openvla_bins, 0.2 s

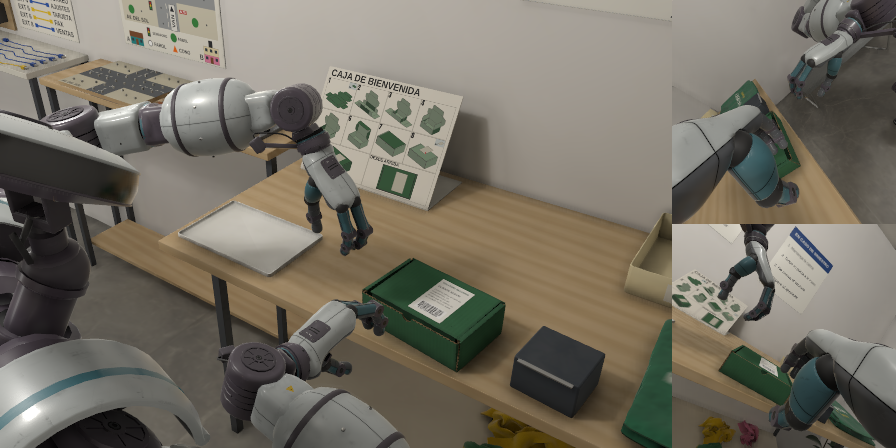R 36 206 1159, 48 41 78, 53 -84 11, 62, tips 21 17 153, 30 99 155, 5 99 154. L -7 21 1310, -2 78 62, -72 -44 53, 62, tips 21 -17 153, 30 -99 155, 6 -99 154. Base. Camera 898, -1 -85 -52

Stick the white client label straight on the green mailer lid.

done
